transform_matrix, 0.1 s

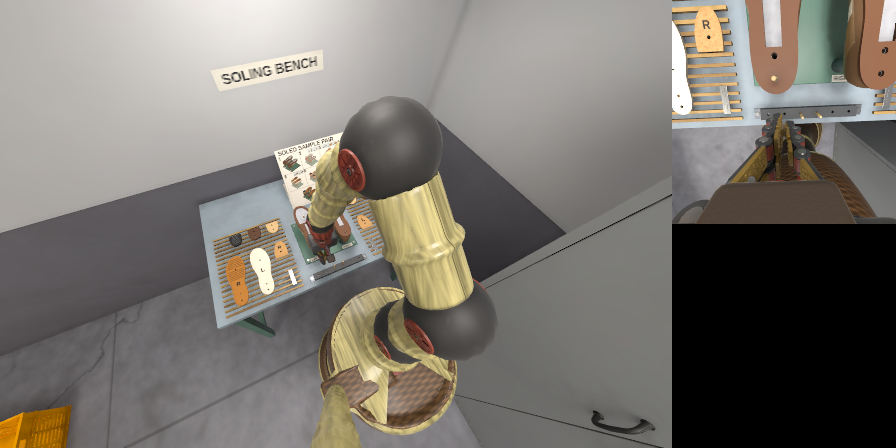R 380 57 137, 1 0 -100, -1 -100 0, 4. Base. Camera 38 164 955, 48 -22 -85, -41 -91 0
matrix: 1.000 -0.008 0.008 0.380 -0.008 -1.000 0.001 0.057 0.008 -0.001 -1.000 0.137; gripper: 0.004
base: 0.000 0.000 0.000

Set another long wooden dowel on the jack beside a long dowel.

matrix: 1.000 -0.008 0.001 0.399 -0.008 -1.000 0.001 0.059 0.001 -0.001 -1.000 0.187; gripper: 0.000
